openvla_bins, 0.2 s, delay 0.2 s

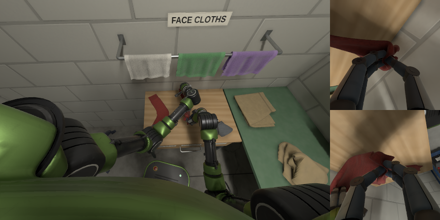R 163 63 782, -32 28 90, -50 76 -41, 0, tips 0 -8 145, 12 4 146, -12 5 146. L 145 -149 905, 7 -6 100, -51 -86 -2, 0, tips 0 7 145, 12 -6 147, -12 -5 147. Base. Head 14 60. Camera 1637, 0 -50 -87

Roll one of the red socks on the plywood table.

128 128 128 128 128 128 0 128 128 128 128 128 128 128 128 128 128 128 128 128 128 128 0 128 128 128 128 128 128 128 128 128 112 162 128 128 128
